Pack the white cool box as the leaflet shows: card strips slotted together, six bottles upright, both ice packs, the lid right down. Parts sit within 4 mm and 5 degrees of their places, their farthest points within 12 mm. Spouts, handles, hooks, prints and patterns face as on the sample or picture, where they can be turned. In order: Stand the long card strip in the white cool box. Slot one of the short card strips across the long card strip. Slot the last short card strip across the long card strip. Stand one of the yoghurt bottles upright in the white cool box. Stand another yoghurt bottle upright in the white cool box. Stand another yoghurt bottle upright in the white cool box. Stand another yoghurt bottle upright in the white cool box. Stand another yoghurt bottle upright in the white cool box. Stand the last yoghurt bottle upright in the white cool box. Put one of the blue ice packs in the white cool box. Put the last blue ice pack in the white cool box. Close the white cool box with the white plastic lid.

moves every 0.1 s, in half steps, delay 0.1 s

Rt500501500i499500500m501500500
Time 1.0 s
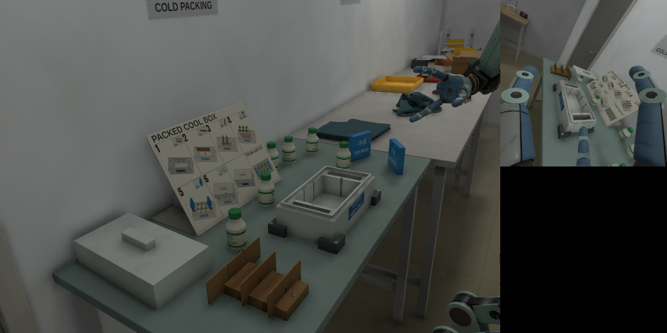C522 R619561516414507450450497586142t500418647i571541647m429541647e666495485

R495502496502500499500t500512500i490494500m510494500
R486506491504500495500
R466514481509498488500t500510499i491495499m509495499
R447522469514496482500t500507499i491495499m509495499
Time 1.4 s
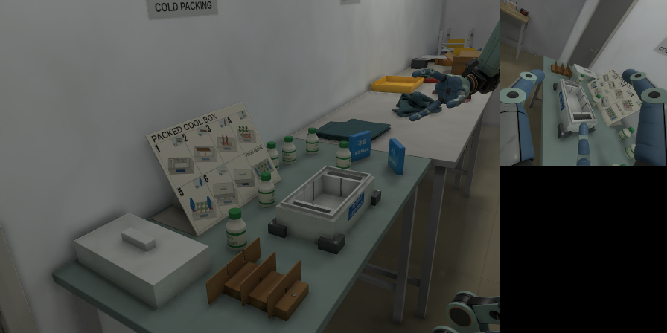C522 R616562515414510450450496586125t500429647i561535647m439535647e665495484

R430530460518496477500t500506500i490495500m510495500
R421534454520496473500t500505500i490494500m510494500
R417534452523496471500t500506500i489494500m511494500
R415534453523496471500t500507500i490494500m510494500
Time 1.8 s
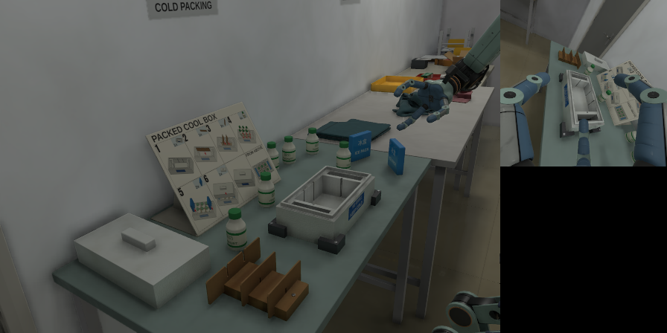C522 R600570505420532450445494583103t500437647i550529647m450529647e666493473

R415534453523496471500t500508500i490494500m510494500
R414534451523496471500t500509500i490494500m510494500
R415534453523496473500t500509500i490494500m510494500
R414536454523494473500t500509500i490494500m510494500
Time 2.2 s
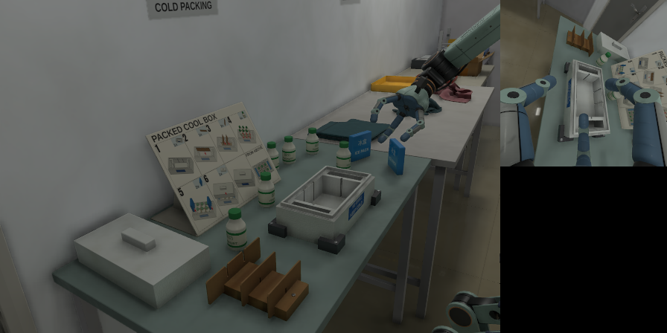C522 R582578494431556454441493580077t500447646i537522647m463522647e672492469

R413536453523494471500t500511500i490494500m510494500
R412534451523496471500t500512500i489494500m511494500
R409532451523496473500t500512500i489494500m511494500
R410532452522496476500t500512500i489494500m511494500
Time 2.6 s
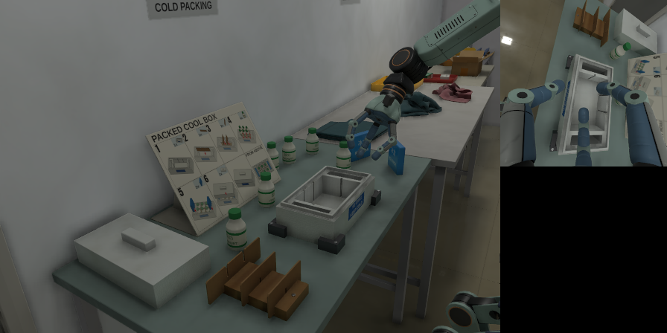C522 R564586483448577462436493576049t500461647i525515647m475515647e667493476

R409534451523496473500t500512500i494496500m506496500
R408536449523496473500t500512500i495497500m505497500
R412536451521496475500t500512500i497498500m503498500
R412536451521496475500t500504499i492495497m508495497
